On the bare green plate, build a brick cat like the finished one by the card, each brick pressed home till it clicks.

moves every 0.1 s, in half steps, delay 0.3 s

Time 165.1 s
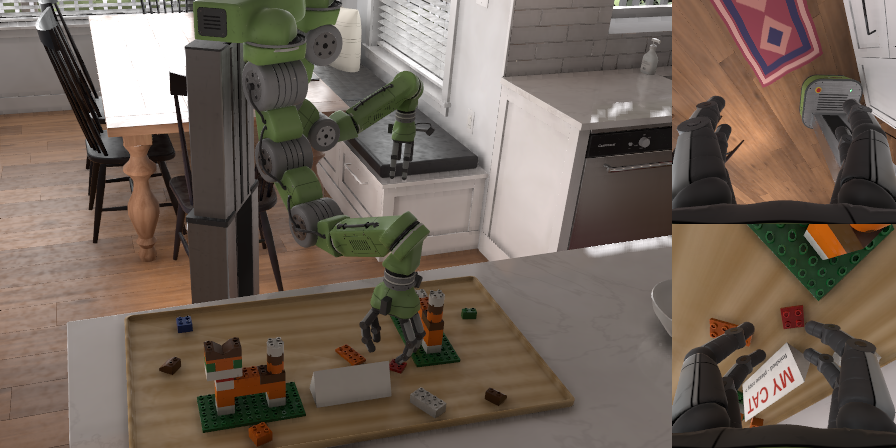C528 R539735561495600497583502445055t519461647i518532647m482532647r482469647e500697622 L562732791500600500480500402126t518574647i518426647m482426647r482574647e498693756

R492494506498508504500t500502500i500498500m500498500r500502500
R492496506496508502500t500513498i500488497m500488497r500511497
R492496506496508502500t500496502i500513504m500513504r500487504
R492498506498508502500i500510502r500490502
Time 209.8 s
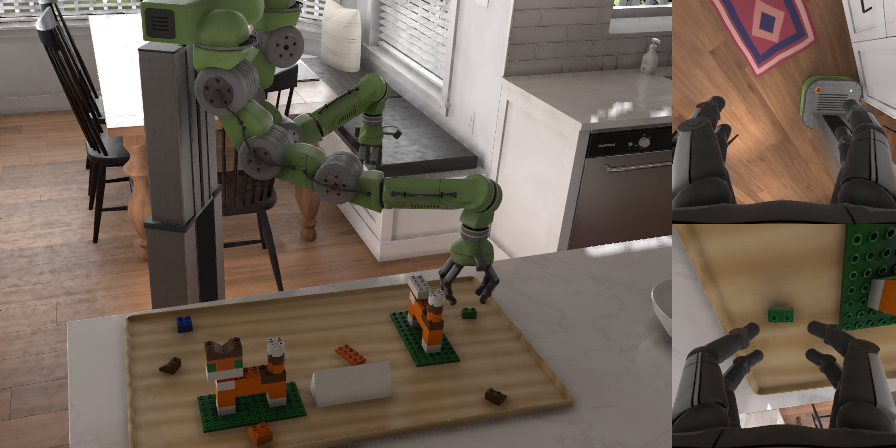C528 R587738616499600500400499490053t518466646i518534646m482534646r482466646e511674634 L537732781500600500479500402126t518574647i518426647m482426647r482574647e473692746

R498512498
R498508500500500498500
R496506502
R496504500
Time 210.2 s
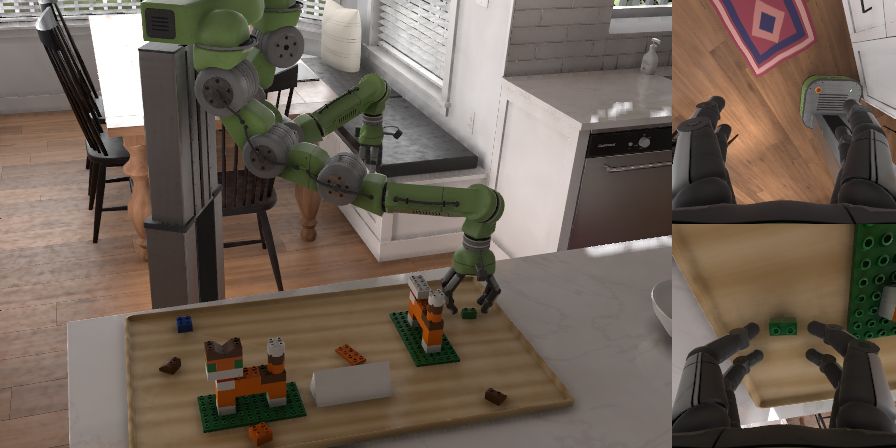C528 R588742614499600500400499492053t518466646i518534646m482534646r482466646e513674632 L537732781500600500479500402126t518574647i518426647m482426647r482574647e473693746

R498500500
hold
hold
Rt500505500i500495500m500495500r500505500
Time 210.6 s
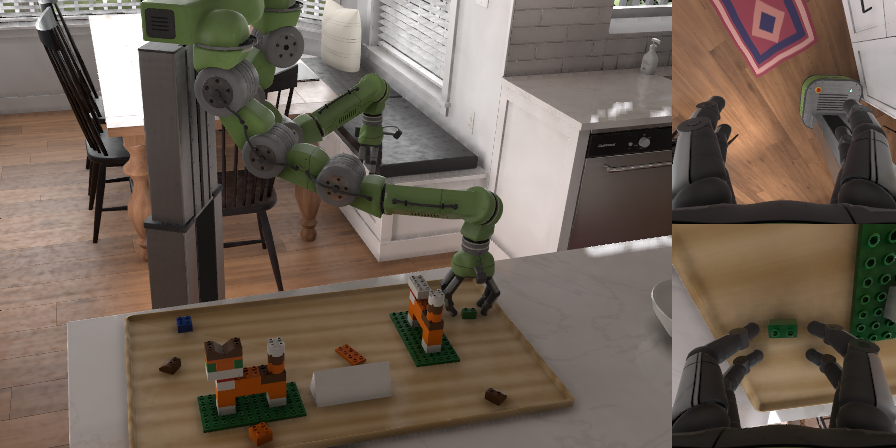C528 R588744614500600500400500492053t518466646i518534646m482534646r482466646e513675632 L537732781500600500479500402126t518574647i518426647m482426647r482574647e473692746

Rt500510500i500489500m500489500r500511500
Rt500511500i500488500m500489500r500512500
Rt500511500i500488500m500489500r500511500
Rt500511500i500489500m500489500r500511500
Rt500503500i500494499m500495499r500505499
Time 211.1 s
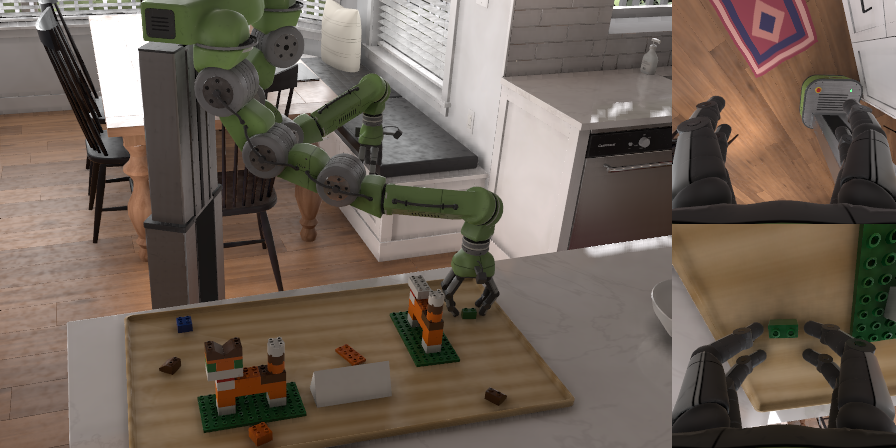C528 R588743614500600500400500492040t518472646i518528646m482528646r482472646e513675632 L537732781500600500479500402126t518574647i518426647m482426647r482574647e473692746

Rt500515494i500476490m500479491r500521491
Rt500528485i500459475m500465478r500535478
Rt500534480i500453468m500462473r500538473
Rt500533481i500454469m500473481r500527481
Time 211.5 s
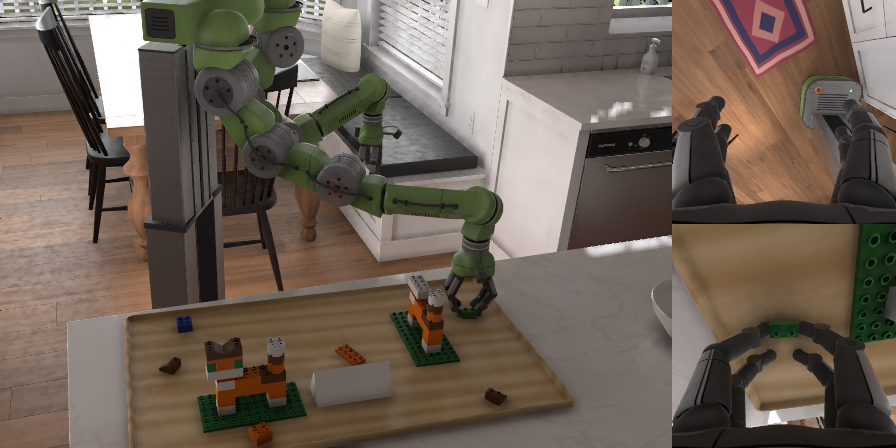C528 R588743614500600500400500492028t518478647i518522647m482517646r482483646e513675632 L537732781500600500479500402126t518574647i518426647m482426647r482574647e473692746

Rt500536480i500451468m500470481r500530481
R498496500t500535481
R498482500
R496462500
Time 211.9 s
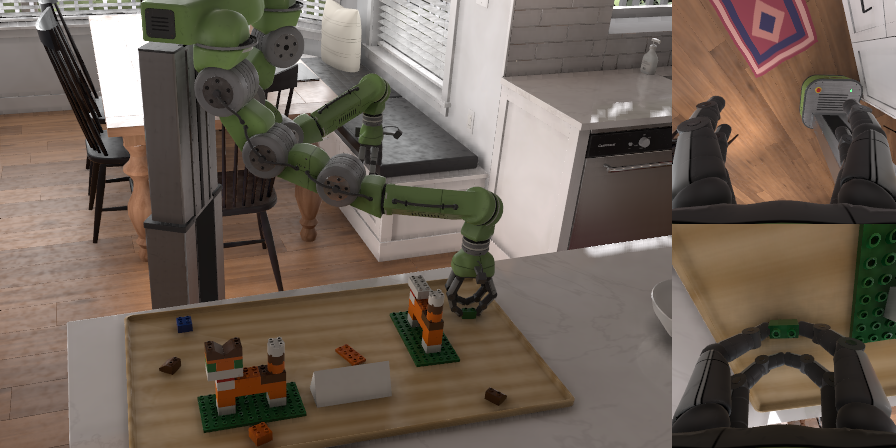C528 R588744614500600500400500492024t518480645i518520646m482505639r482495639e513675632 L537732781500600500479500402126t518574647i518426647m482426647r482574647e473693746

R494442500m500470479r500530478
R488428498
R474418497500498500500
R454416495500494502500
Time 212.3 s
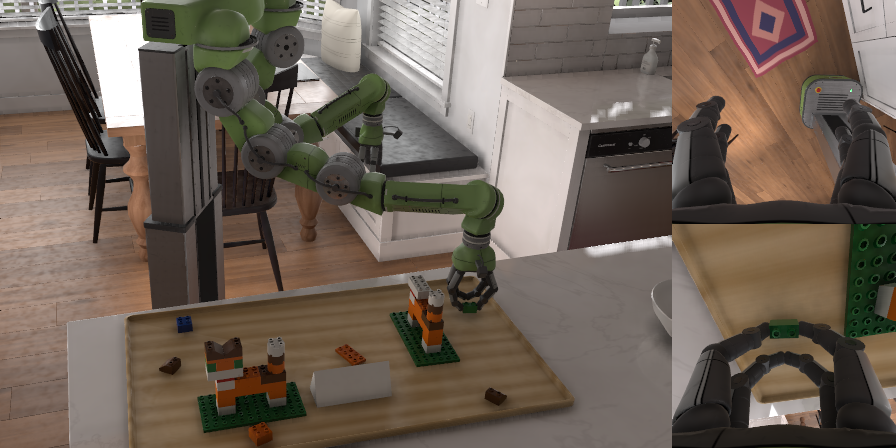C528 R588738614500600500400500492024t518480646i518521646m482505641r482496641e512674633 L537732781500600500479500402126t518574647i518426647m482426647r482574647e473692746

R436418494500492502500
R418424491500490502500
R410440489500488502500
R408458489500488502500
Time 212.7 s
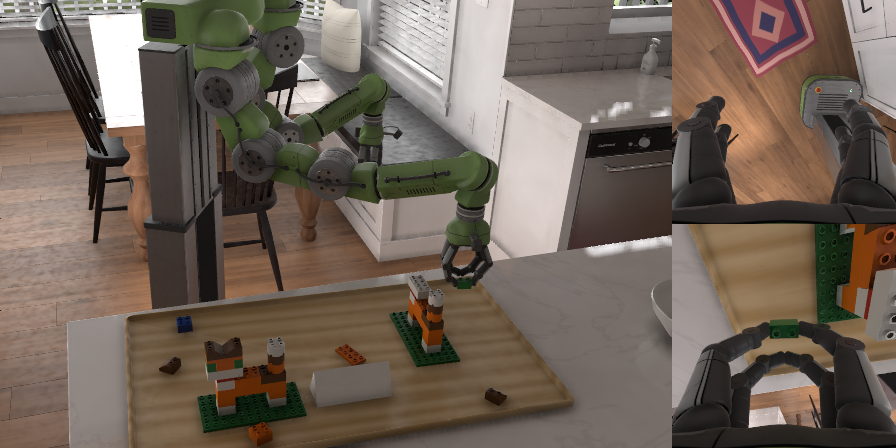C528 R581721614501600500401500489024t518480646i518521646m482505641r482496641e508672633 L537732781500600500479500402126t518574647i518426647m482426647r482574647e473692746

R418478491502490504500
R434498492502492504500e448492506
R456512493500494504500e464498505
R474520497e480508505
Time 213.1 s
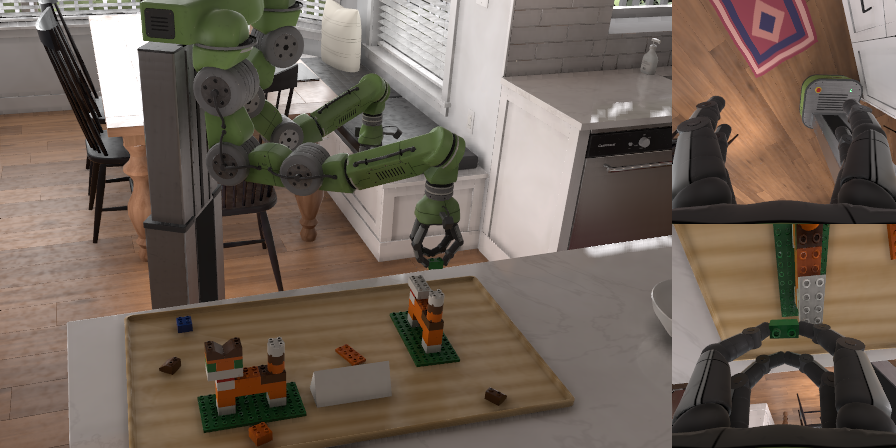C528 R563710611501600499402501481024t518480646i518521646m482505641r482496641e493670634 L537732781500600500479500402126t518574647i518426647m482426647r482574647e473692746

R488518498e490510502
Re498506500
R496504500
hold
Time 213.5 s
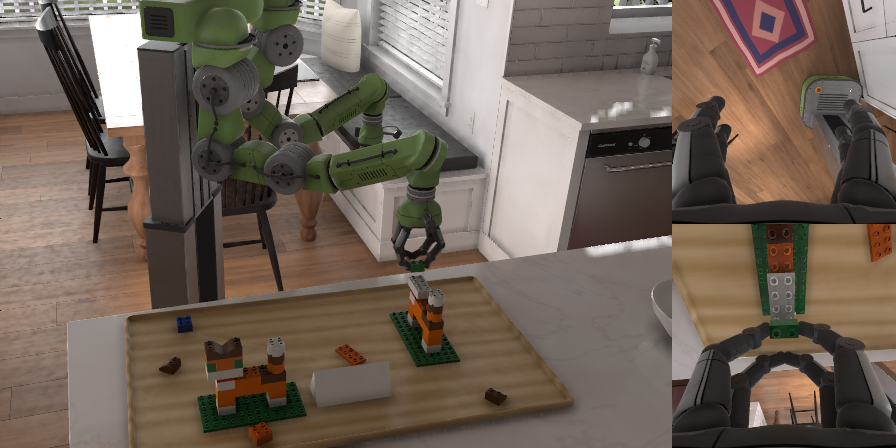C528 R555712611500600500402500478024t518480646i518521646m482505641r482496641e485670635 L537732781500600500479500402126t518574647i518426647m482426647r482574647e473692746

hold
hold
hold
hold
hold
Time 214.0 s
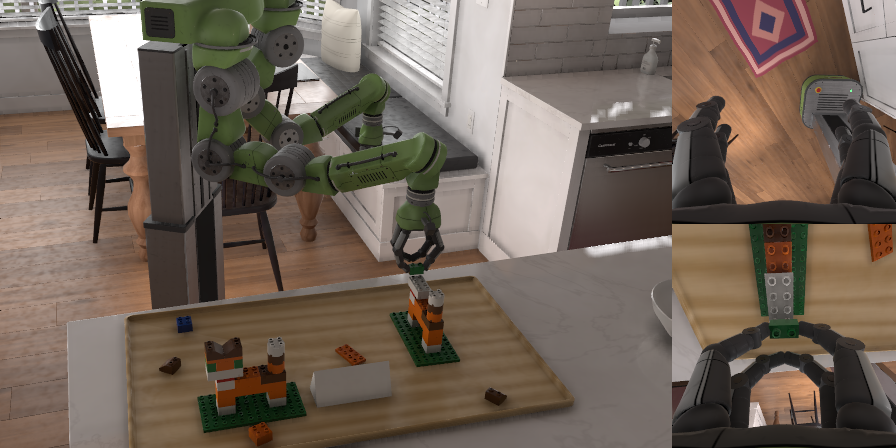C528 R554713611499600500402499478024t518480646i518521646m482505641r482496641e485671635 L537732781500600500479500402126t518574647i518426647m482426647r482574647e473692746

R502504500500498498500
R504508500498496498500
R502508502
R500506502
R498506500
R496508500
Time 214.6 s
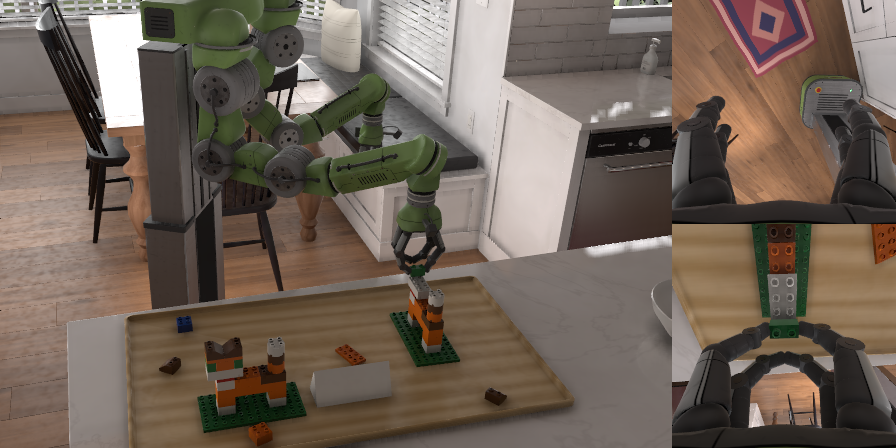C528 R555715611500600499403500476024t518480646i518521646m482505641r482496641e485672635 L537732781500600500479500402126t518574647i518426647m482426647r482574647e473692746

R496510500
R496514500
R496516500
R496518500
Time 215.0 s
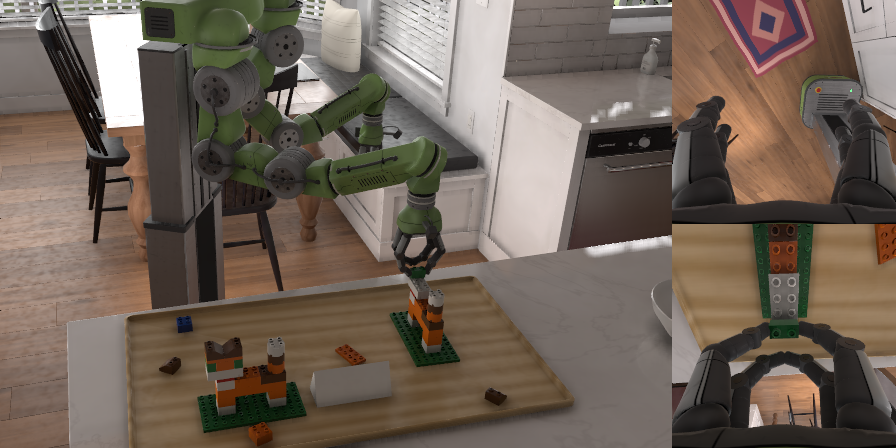C528 R555716611500600499403500476024t518480646i518521646m482505641r482496641e485673636 L537732781500600500479500402126t518574647i518426647m482426647r482574647e473692746

R498516500
R496512500
hold
hold
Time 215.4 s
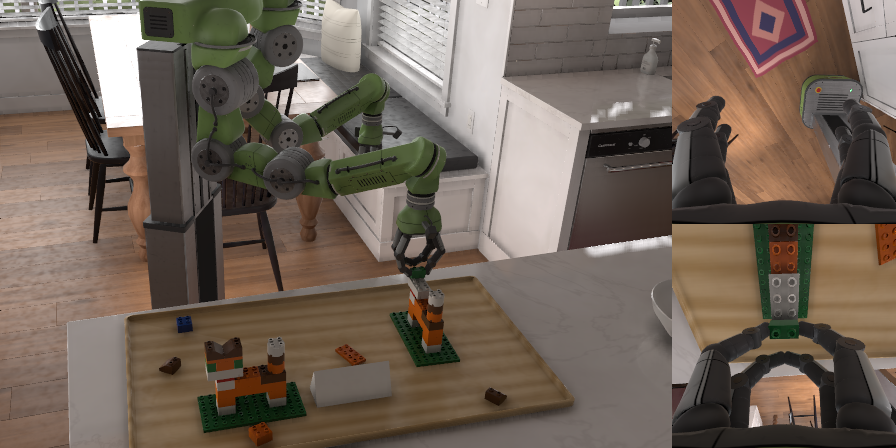C528 R555716611501600498403500476024t518480645i518521646m482505641r482496641e485674636 L537732782500600500479500402126t518574647i518426647m482426647r482574647e473692746

hold
R498502500
R500492498
R500490498
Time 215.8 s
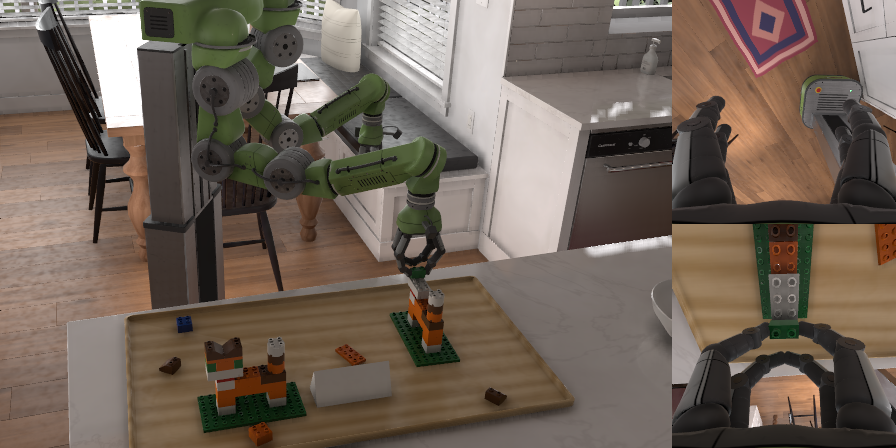C528 R555716611501600498403500476024t518480645i518521646m482505641r482496641e485674636 L537732782500600500479500402126t518574647i518426647m482426647r482574647e473692746

R498488498
hold
R496494502
hold
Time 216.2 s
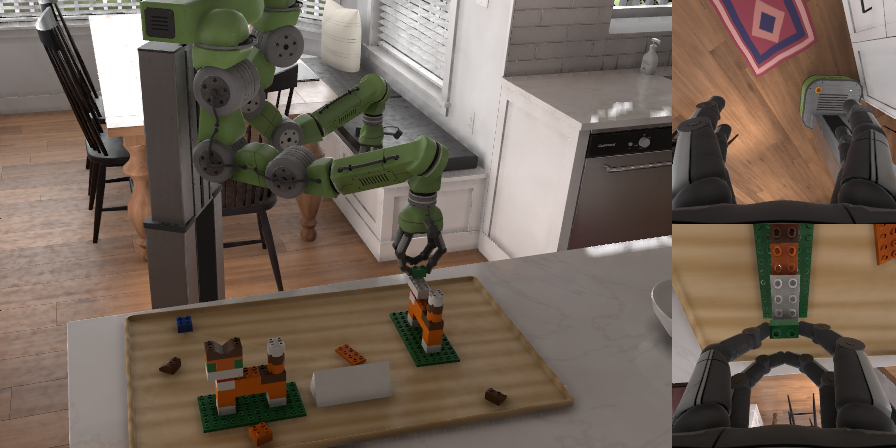C528 R556715610500600499403500476024t518480646i518521646m482505641r482496641e485672635 L538732781500600500479500402126t518574647i518426647m482426647r482574647e473692746

hold
hold
hold
hold
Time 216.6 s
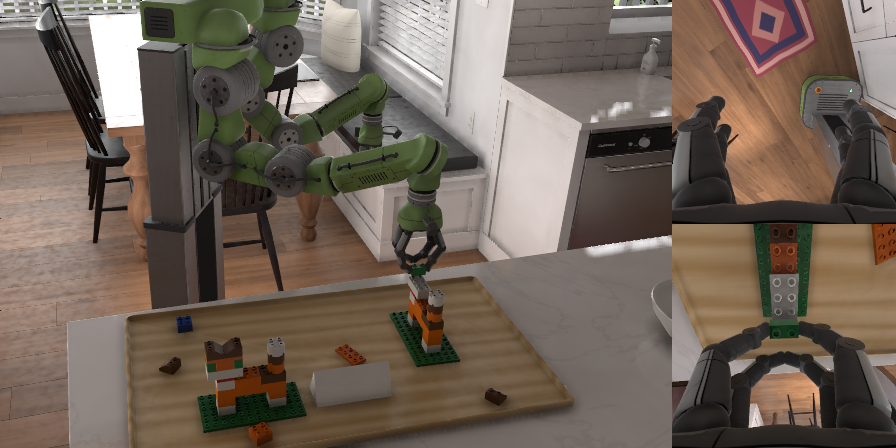C528 R555714611500600499403500476024t518480646i518521646m482505641r482496641e485672635 L537732781500600500479500402126t518574647i518426647m482426647r482574647e473692746

R496504500
R494510502502502500500
R494510502
R496508500
R498510498
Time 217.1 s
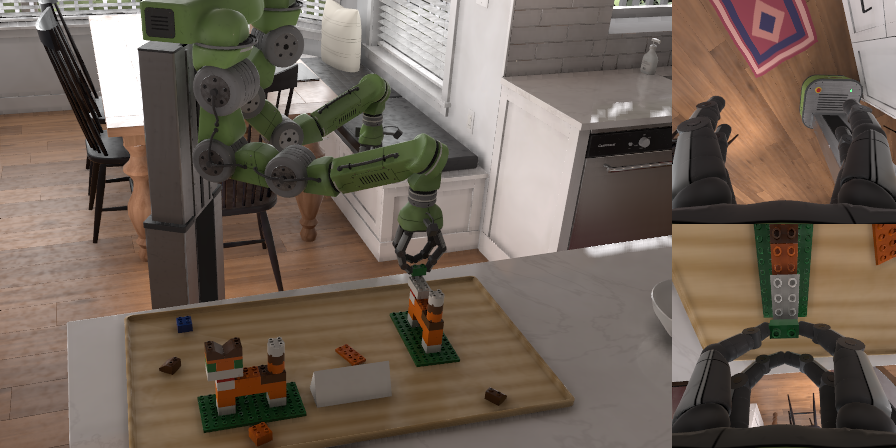C528 R556714611500600499403500476024t518480646i518521646m482505641r482496641e485672635 L537732781500600500479500402126t518574647i518426647m482426647r482574647e473692746

R498512500
R498514500
R498514500500500500500
R498510500
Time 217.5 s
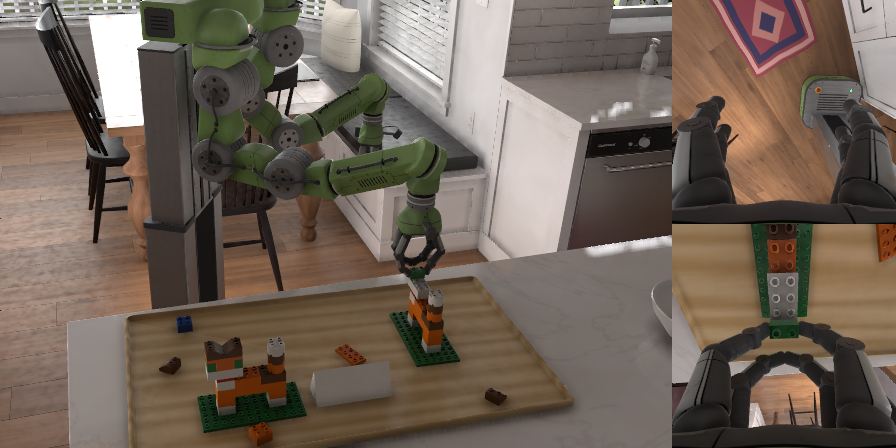C528 R555716611500600500403500477024t518480645i518521646m482505641r482496641e485673635 L537732781500600500479500402126t518574647i518426647m482426647r482574647e473692746

R498506500
hold
hold
hold
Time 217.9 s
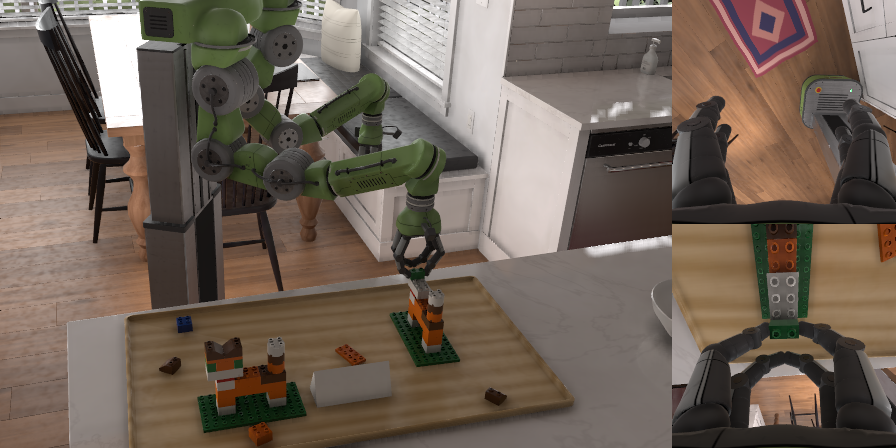C528 R555717611501600499403501477024t518480645i518521646m482505641r482496641e485674636 L537732782500600500479500402126t518574647i518426647m482426647r482574647e473692746

R498502500t500527487i500460479m500476485r500524485
R498500498t500510497i500485496m500491496r500509496
R498498498t500499500i500500501m500500501r500500501
Rt500499500i500501500m500501500r500499500
R498498500t500498499i500501499m500501499r500499499
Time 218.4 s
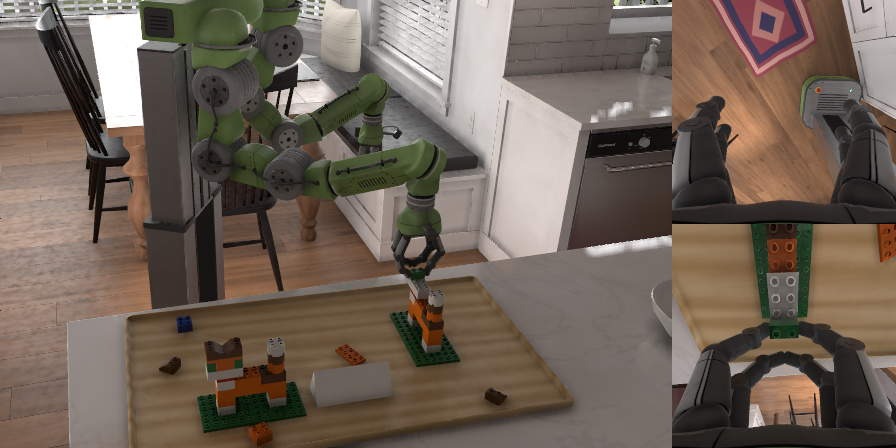C528 R555717611500600499403500477025t518480646i518521646m482505641r482495641e485674636 L537732781500600500479500402126t518574647i518426647m482426647r482574647e473692746

R498494500t500498500i500501499m500501499r500499499
R498480500t500495500i500504500m500508501r500492501
R496466498t500494501i500506500m500515504r500484504
R494466492500502498500t500496501i500505500m500516504r500483504
